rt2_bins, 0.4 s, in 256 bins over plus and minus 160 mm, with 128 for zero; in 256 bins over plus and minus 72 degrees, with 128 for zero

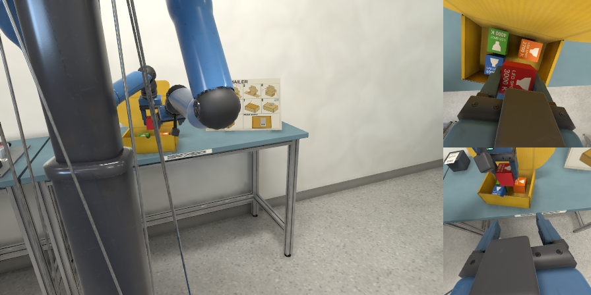R 353 -119 1027, 77 28 -57, 34 -94 0, 78. L 553 -26 985, 26 3 -97, 4 -100 -2, 62. Base. Camera -713 -252 1302, 94 -6 -34, -8 -100 -4

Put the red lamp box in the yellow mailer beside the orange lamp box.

0 128 128 128 128 128 128 43 126 111 127 127 128 125 114 128 128 128
